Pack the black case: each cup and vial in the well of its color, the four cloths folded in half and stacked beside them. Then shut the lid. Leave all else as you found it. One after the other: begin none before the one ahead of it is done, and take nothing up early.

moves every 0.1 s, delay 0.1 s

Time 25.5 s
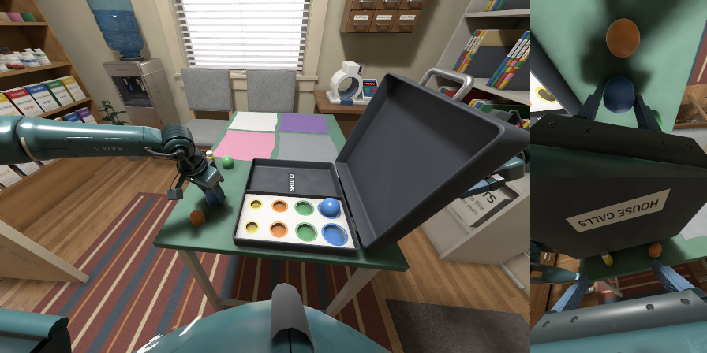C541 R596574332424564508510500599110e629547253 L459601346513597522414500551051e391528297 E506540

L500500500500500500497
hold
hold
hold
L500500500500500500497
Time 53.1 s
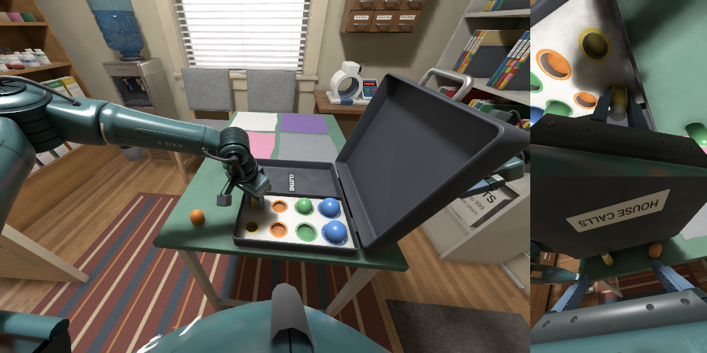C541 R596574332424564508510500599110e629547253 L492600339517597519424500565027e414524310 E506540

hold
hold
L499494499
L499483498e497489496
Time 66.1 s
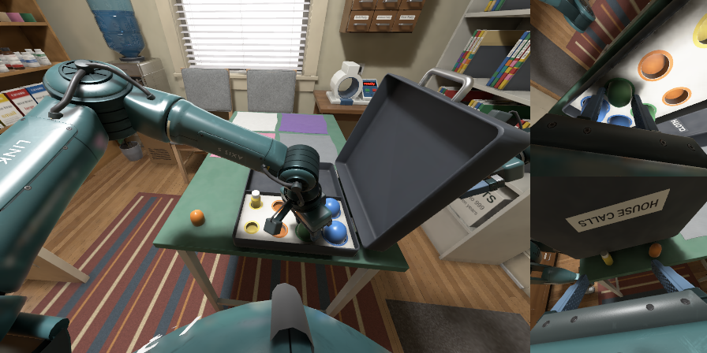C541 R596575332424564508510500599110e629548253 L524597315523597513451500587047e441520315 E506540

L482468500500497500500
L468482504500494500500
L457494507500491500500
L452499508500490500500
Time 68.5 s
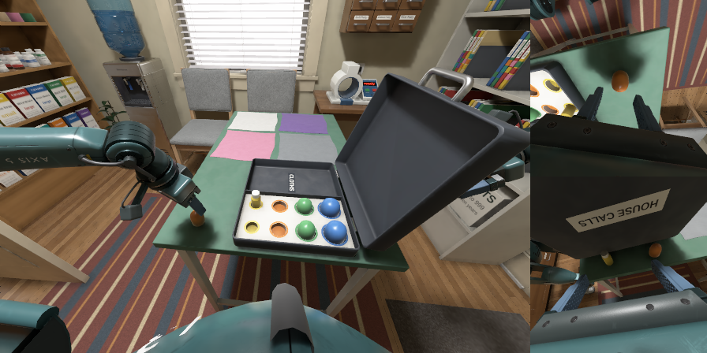C541 R596574332424564508510500599110e629547253 L452593326513597522414500551054e378526282 E506540

L501520501
L501520501
L500515500
L499510500
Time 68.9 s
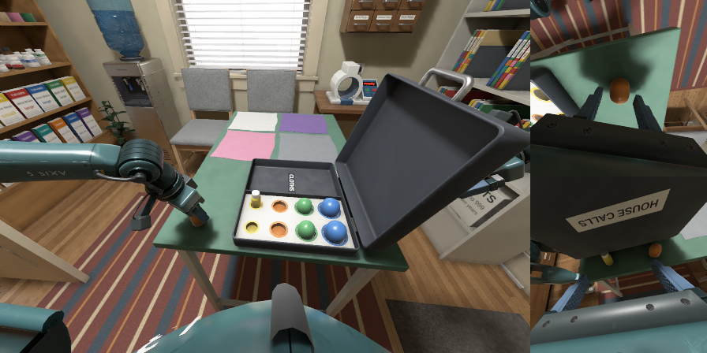C541 R596574332424564508510500599110e629547253 L452601326513597522414500551054e379528284 E506540

L500505500
hold
hold
L500499500500500500497
L500499500500500500496
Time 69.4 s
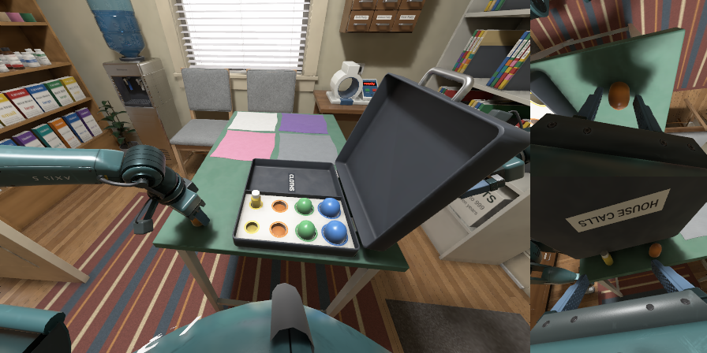C541 R596574332424564508510500599110e629547253 L452602326513597522414500551054e379529284 E506540

hold
L500500500500500500497
hold
L500500500500500500497
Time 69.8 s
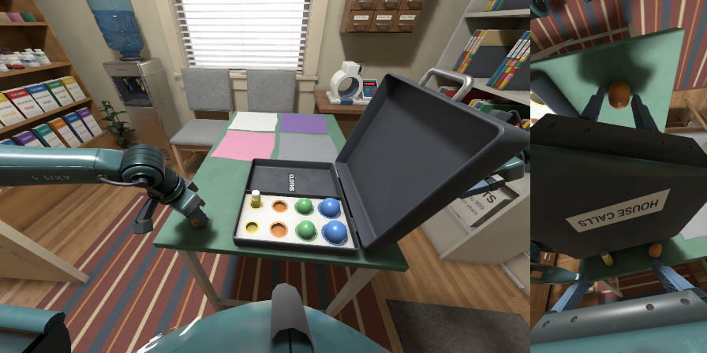C541 R596574332424564508510500599110e629547253 L452602326513597522414500551047e379529284 E506540

hold
L500500500500500500497
hold
L500500500500500500497
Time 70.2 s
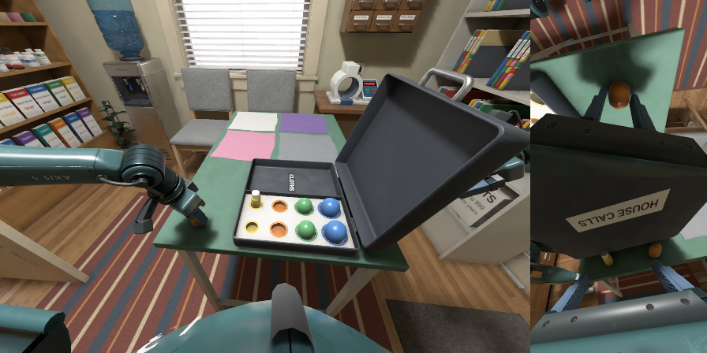C541 R596574332424564508510500599110e629547253 L452602326513597522414500551041e379529284 E506540

hold
L500500500500500500497
hold
L500500500500500500497
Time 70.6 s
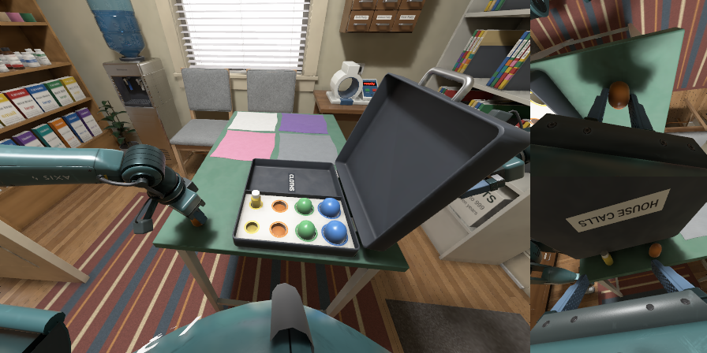C541 R596574332424564508510500599110e629547253 L452602326513597522414500551035e379529284 E506540

hold
hold
L500500500500500500497
hold
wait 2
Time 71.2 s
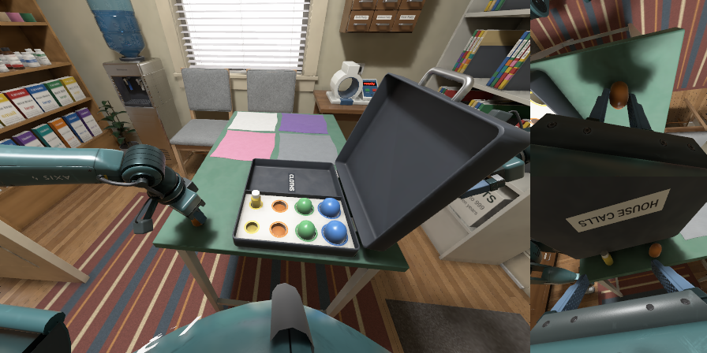C541 R596574332424564508510500599110e629547253 L452602326513597522414500551031e379529284 E506540

L500490500500500500497
L500479500500500500496
L500467500500500500509e500486494
L501461500
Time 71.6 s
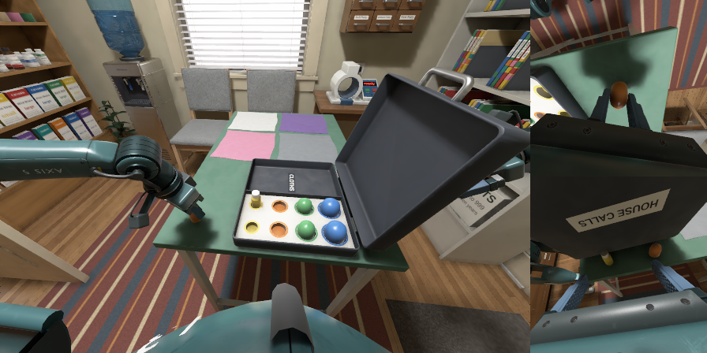C541 R596574332424564508510500599110e629547253 L452594326513597522414500551029e378526282 E506540

L505462501500501501500
L512469502500502500497
L525482505499504500509
L536494507500506500500
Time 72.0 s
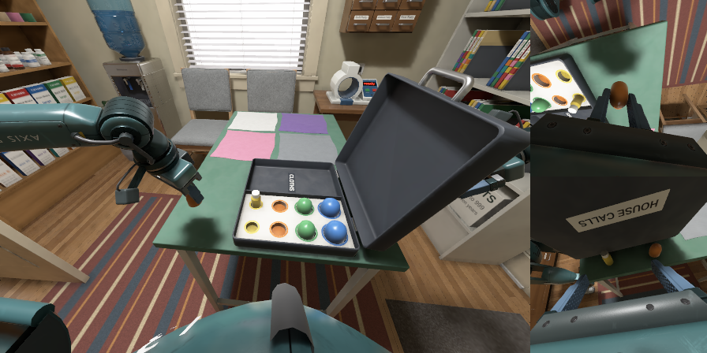C541 R596574332424564508510500599110e629548253 L458581328514597522416500554029e382520285 E506540

L542500508500508500490e533485530
L544501508500508500500
L544501508500508500500
L542501507500507499503
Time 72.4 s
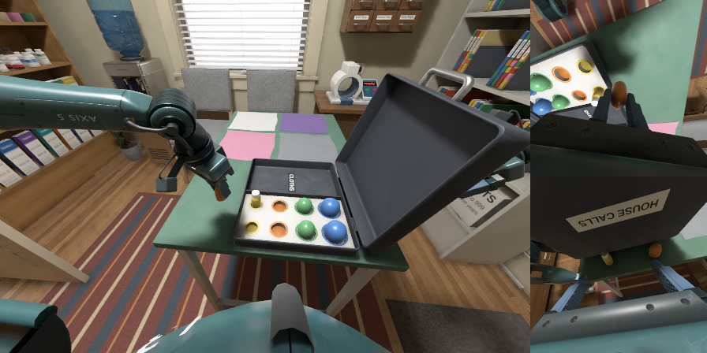C541 R596574332424564508510500599110e629547253 L476581331515597520422499563025e397514298 E506540

L527501504500504499500
hold
hold
L500500500500500500500
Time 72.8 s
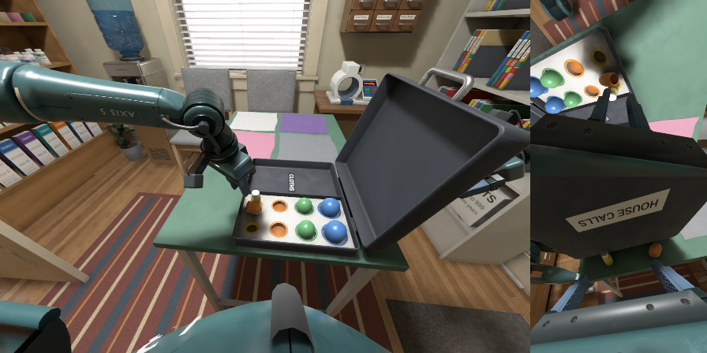C541 R596574332424564508510500599110e629547253 L483581332517597519425500566029e403514302 E506540

hold
hold
hold
hold
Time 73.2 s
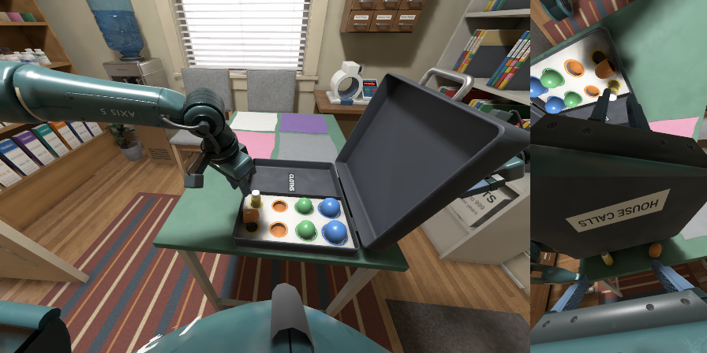C541 R596574332424564508510500599110e629547253 L483581332516597519425500566029e403514302 E506540

hold
hold
hold
hold
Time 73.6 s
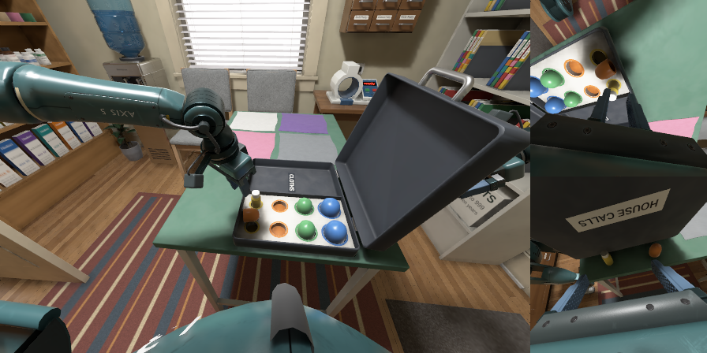C541 R596574332424564508510500599110e629547253 L483581332516597519425500566029e403514302 E506540

hold
hold
hold
hold
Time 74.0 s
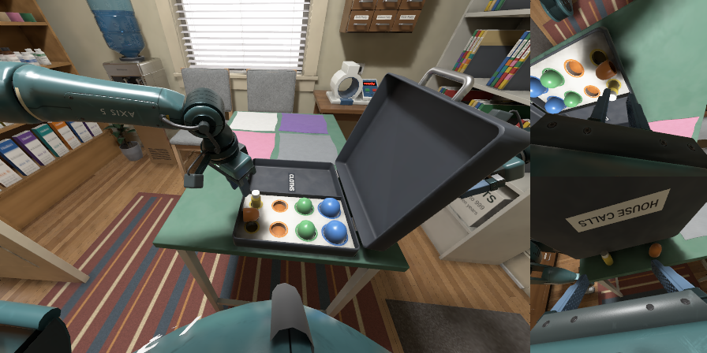C541 R596574332424564508510500599110e629547253 L483581332516597519425500566029e403514302 E506540

hold
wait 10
L501501499499502503517
L503501497498505507500
L505502496498507510500
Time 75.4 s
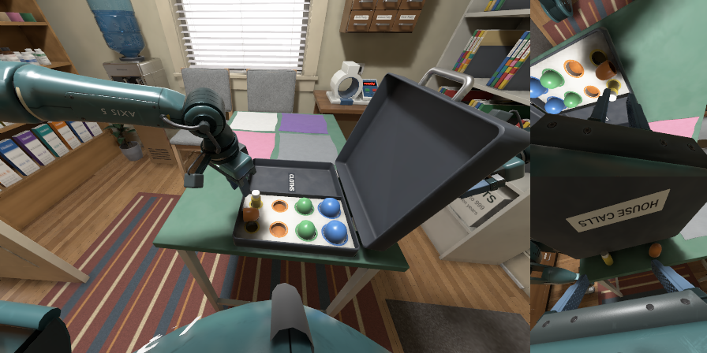C541 R596574332424564508510500599110e629547253 L483581332514597518426498567036e406513303 E506540

L506502495497508513500
L506502495497509514500
L506502495497509514500
L506502496497509514500
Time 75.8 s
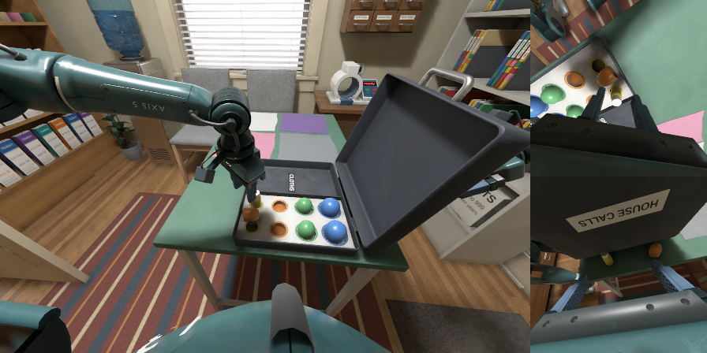C541 R596574332424564508510500599110e629547253 L486582330497599513436488576046e418511307 E506540

L506503495496509514500
L506502495496509514500
L506501496497509514500
L506501496497510514500
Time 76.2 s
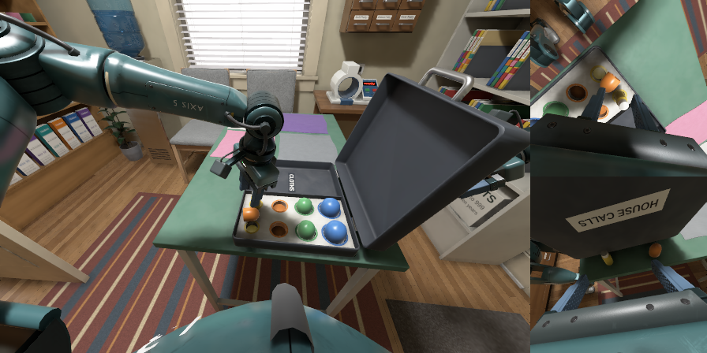C541 R596574332424564508510500599110e629547253 L488583328478597509451481585046e431509310 E506540

L506502496497509514500
L506502496497509514500e532498501
L506501496496509514500
L506500496496509514500
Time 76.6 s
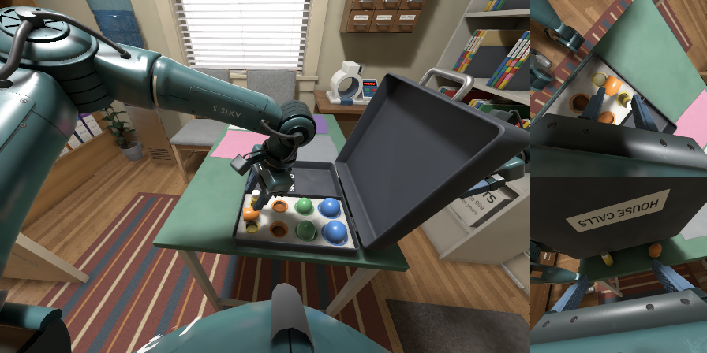C541 R596574332424564508510500599110e629547253 L491583326459591509468476592046e445509311 E506540

L506501496497509514500
L507501497497509513500
L507501497497509513500
L505503497497508511500
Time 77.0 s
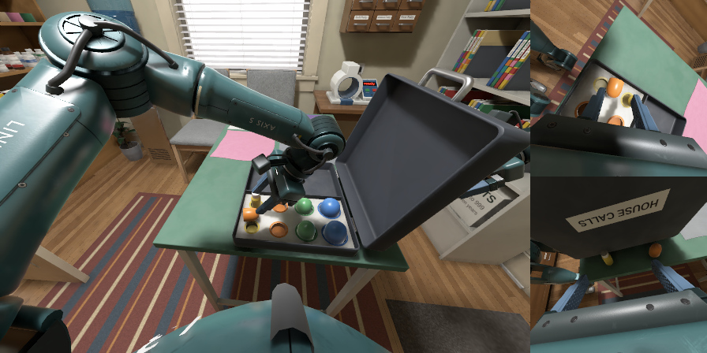C541 R596574332424564508510500599110e629548253 L494584325443581511485476596046e458512310 E506540

L504507498498506509500e515515502
L502512499499503505500e507519505
L501515500500502502500e505513503
L500510500e503506501
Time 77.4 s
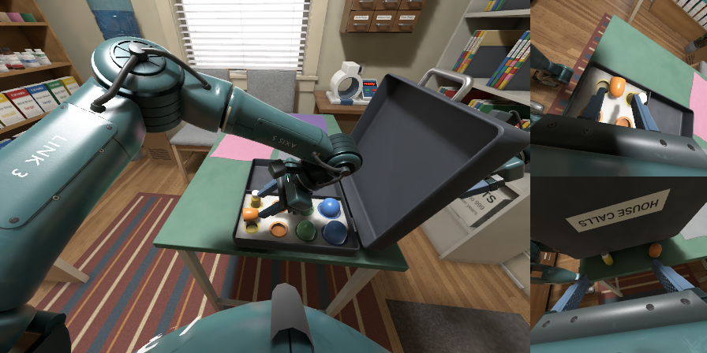C541 R596574332424564508510500599110e629548253 L495587324435575514495478597046e462517311 E506540

L500503500500500500500
L500500500
hold
hold
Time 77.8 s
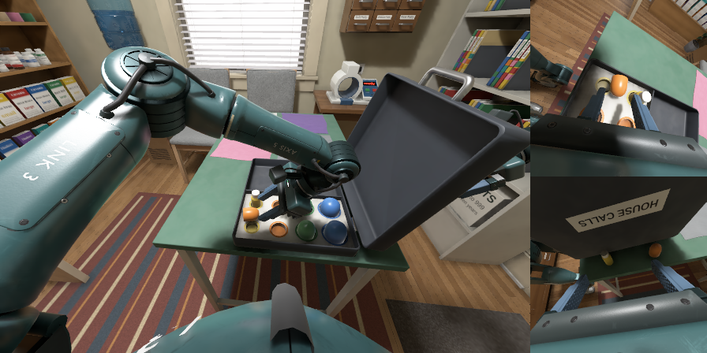C541 R596574332424564508510500599110e629547253 L495589324435575514495478597046e462518311 E506540

L499501500
L498503501
L497504501
L496505501
L496505501
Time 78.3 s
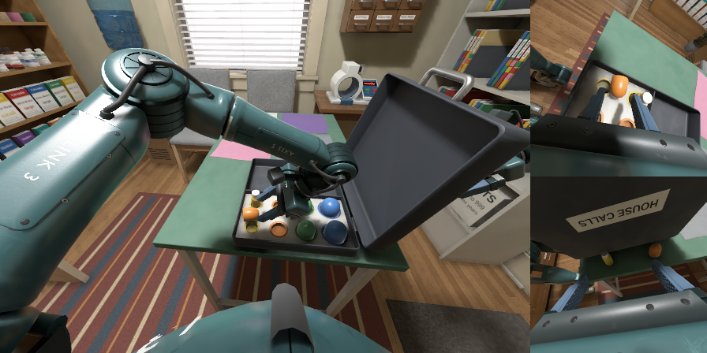C541 R596574332424564508510500599110e629547253 L494590324435575514495478597046e462519312 E506540

L497505501
L497504501
L497504501
L496504501
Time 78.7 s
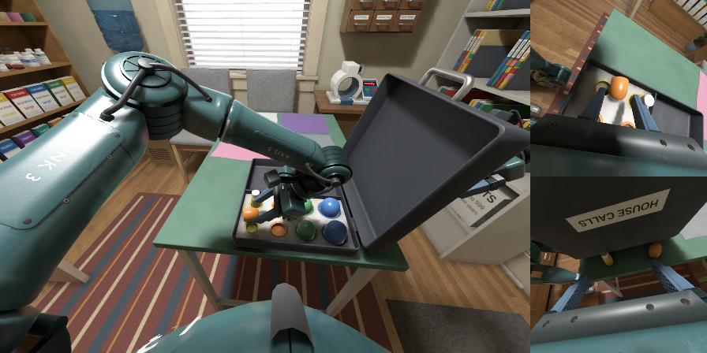C541 R596574332424564508510500599110e629547253 L493592325435575514495478597046e461519312 E506540

L496505501
L496505501
L497504501
L497504501
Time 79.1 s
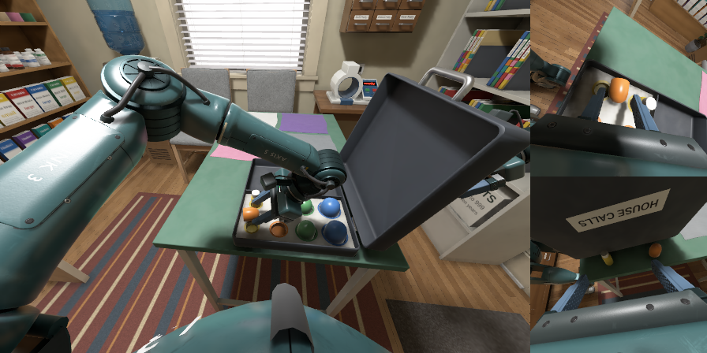C541 R596574332424564508510500599110e629547253 L491594325435575514495478597046e460520313 E506540

L496504501
L496505501
L496505501
L496504501
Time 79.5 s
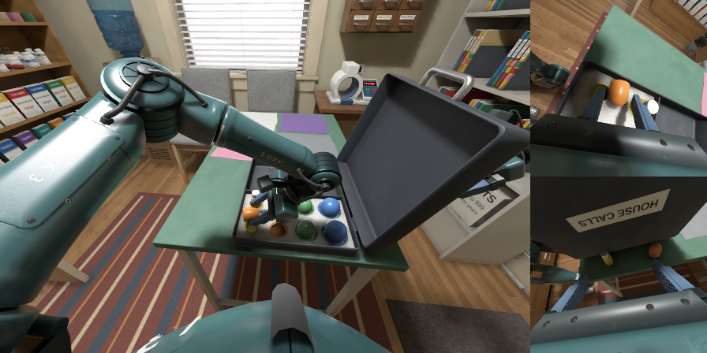C541 R596574332424564508510500599110e629547253 L489596326435575514495478597046e458521313 E506540

L496504501
L497504500
L498503500
hold
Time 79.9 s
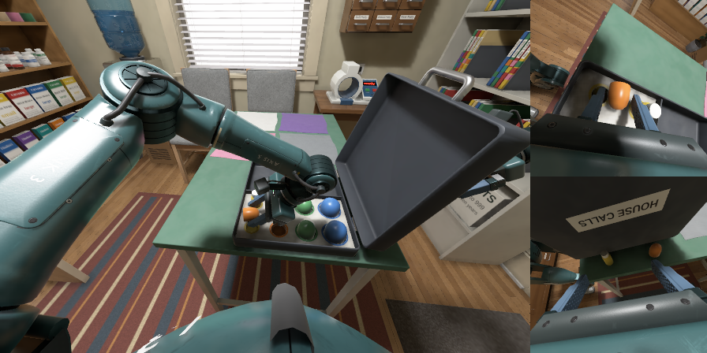C541 R596574332424564508510500599110e629547253 L488598326435575514495478597046e458522313 E506540

hold
hold
L500500500500500500497
L500500500500500500496
L500500500500500500497
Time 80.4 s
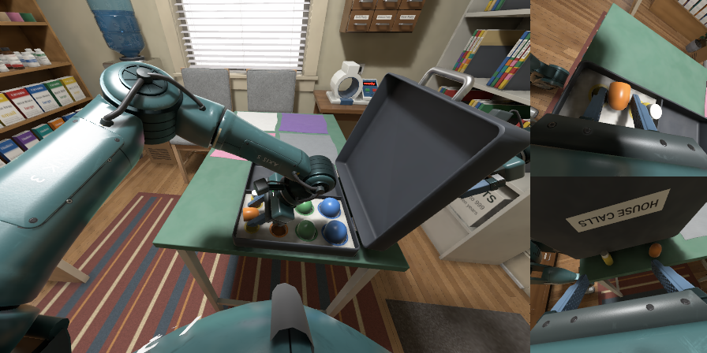C541 R596574332424564508510500599110e629547253 L488598326435575514495478597042e458522314 E506540

hold
L500500500500500500497
hold
L500500500500500500497
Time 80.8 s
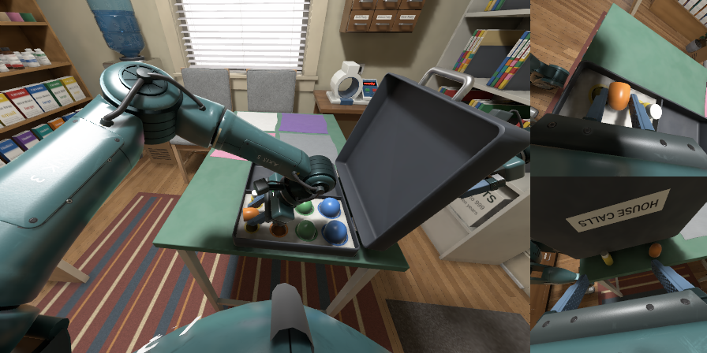C541 R596574332424564508510500599110e629547253 L488598326435575514495478597037e458522314 E506540

hold
L500500500500500500497
hold
hold
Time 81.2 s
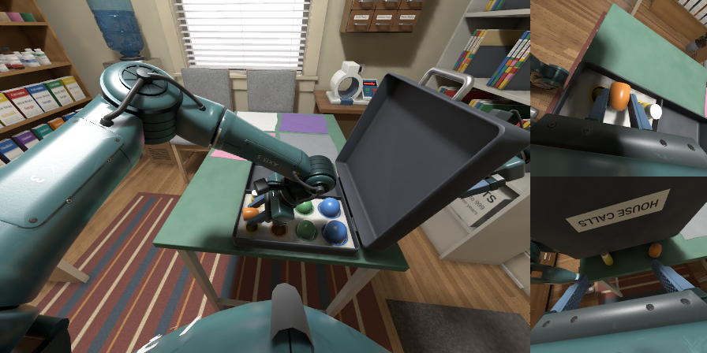C541 R596574332424564508510500599110e629547253 L488598326435575514495478597032e458522314 E506540

L500500500500500500497
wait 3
L501491500500500500497
L503482500500500500496
L505475499501500498508
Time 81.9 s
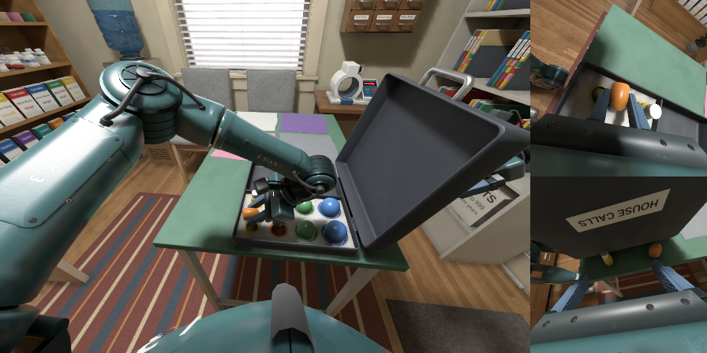C541 R596574332424564508510500599110e629547253 L488595326435575514495478597029e457520313 E506540

L506475499501499496508
L506483498502498491500
L507493497502498487500
L507500497503498484500
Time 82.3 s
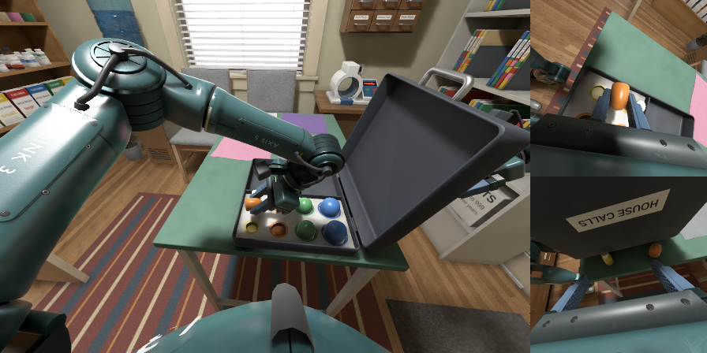C541 R596574332424564508510500599110e629547253 L491587325442580515492476597029e452515312 E506540

L507501497503497484500
L506501497503497483500e476495500
L507501497503498483500
L507501496503498483500
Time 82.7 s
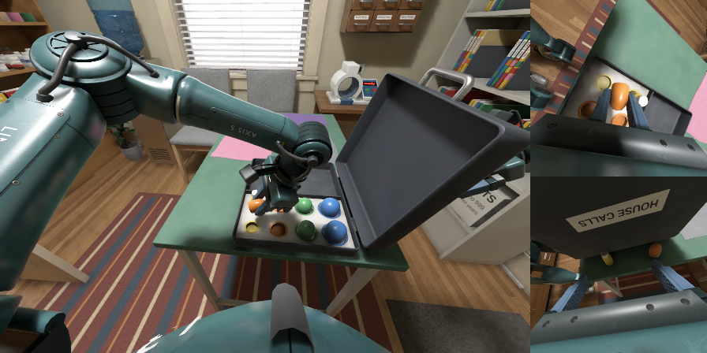C541 R596574332424564508510500599110e629547253 L494588324463591517482475595028e442513313 E506540

L507501497503497483500
L507500497503497483500
L507500497503498483500
L507500497503498483500
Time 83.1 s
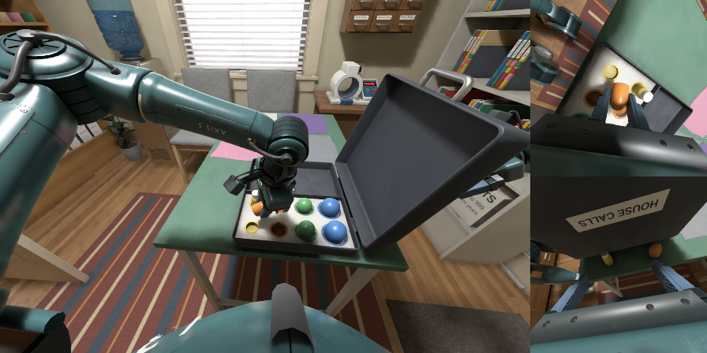C541 R596574332424564508510500599110e629548253 L497588322486597521472476593028e431515312 E506540

L507499497503497484500
L507499497503497484500
L507499498504498483500
L506499498504498483500e476507495
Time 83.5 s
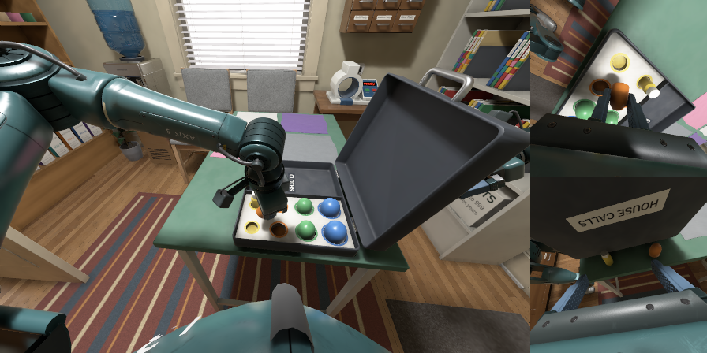C541 R596574332424564508510500599110e629548253 L500588321509596525464480591028e421518311 E506540

L506498497503497483500e478507494
L507498497503497483500
L507498497503498483500
L506498498503498483500
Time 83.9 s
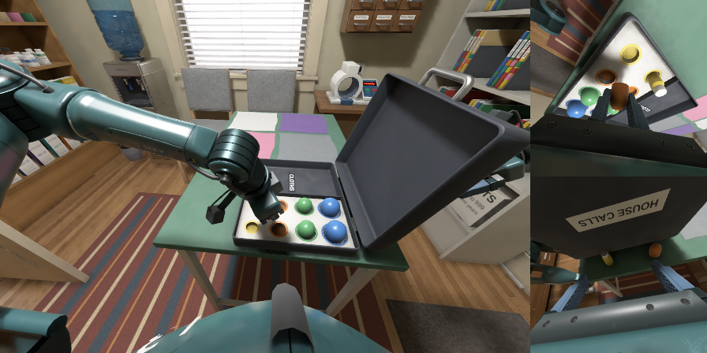C541 R596574332424564508510500599110e629547253 L503587320532590531456485588028e411522309 E506540

L506497498503498483500
L506497497503497484500
L506497497503497484500
L506498498504498484500
